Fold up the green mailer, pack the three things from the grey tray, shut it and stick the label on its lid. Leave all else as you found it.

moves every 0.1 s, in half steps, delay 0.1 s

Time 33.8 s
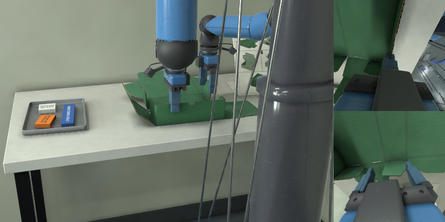C521 R535613613500600501472499596089e583539552 L504617563500600502526502403002e503547483

R517488445
R517498443491500498500
R517508443
R517520443490500496500
R517528445
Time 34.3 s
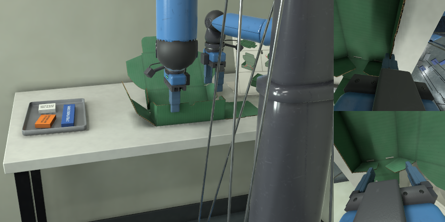C521 R539609600500600501472499596089e590544541 L504617563500600503526503403002e503547483

R512532463
R508534483493500499500
R504532496
R504532498493500499500
R503532500
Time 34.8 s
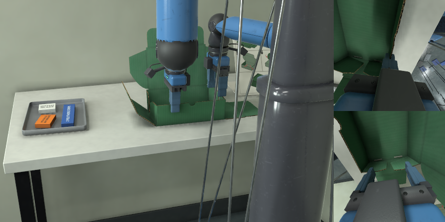C521 R541610593500600502472498596087e595545535 L504617563499600504526504403002e503547482

hold
hold
hold
R503530500
R504532498
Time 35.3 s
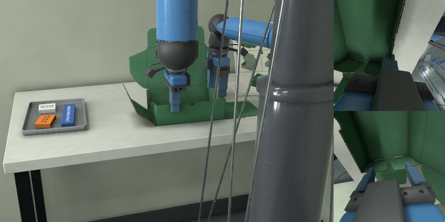C521 R541611593500600503472497596087e595546534 L504617563499600504526504403002e503547483

R504532496
R504532496
R504532496
R504532496
hold
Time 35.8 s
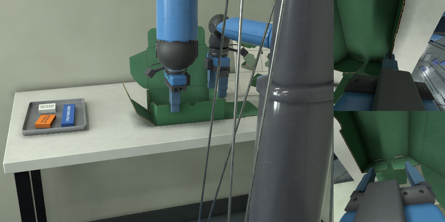C521 R541611593500600503472498596086e595546534 L504617562499600504526504403002e503547482

hold
R505532494
R505534491
R505534488
R506536487
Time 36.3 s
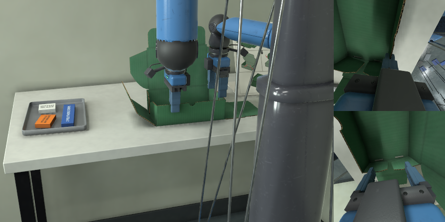C521 R541611592500600502472498596085e596546534 L504617562499600504526504403002e503547482

hold
hold
R506536484
R508538483
R509538478
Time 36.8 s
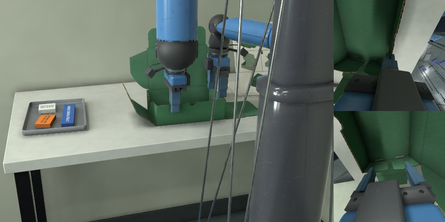C521 R541611592500600502472498596085e595546534 L504617562499600504526504403002e503547482

R509538478
hold
R509538478
hold
hold
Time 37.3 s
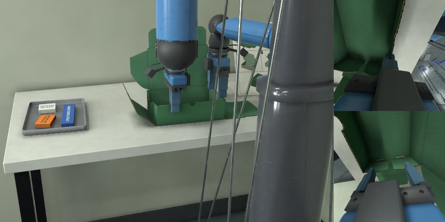C521 R541611592500600501472499596085e596546534 L504617562499600503526504403002e503547482

R509538484496500499500 L500520503496494499537
R508536485497500500500
R508534488500500500500 L500518503
R507534490 L500510503500496500500
L497472503511496502500
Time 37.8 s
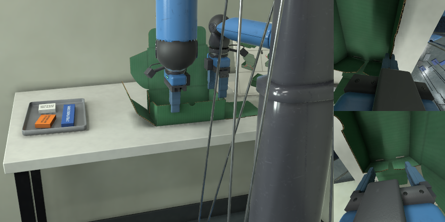C521 R541611592500600501472499596087e596546534 L504617563499600504526504404010e503547482

L490428502526494505500
L462412509529476494500
L430426517526454483500
L409446525521442474500
L402460530517436467500
